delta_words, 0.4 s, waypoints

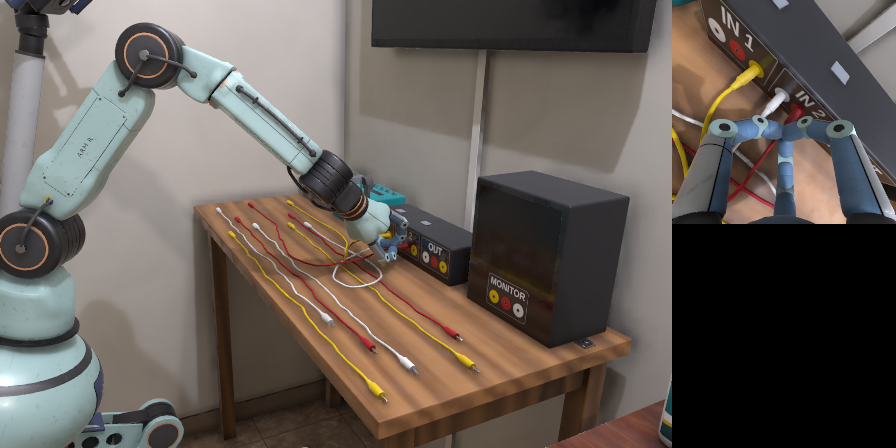R 122 401 1064, 55 70 46, 68 -5 -73, 0, tips 0 -9 133, 5 2 131, -7 6 134. Base. Camera 436, 0 31 95, 100 -1 0

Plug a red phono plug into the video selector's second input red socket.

R right 1 away 1 tipaway 0 open 17t500517485i480489479m523485474
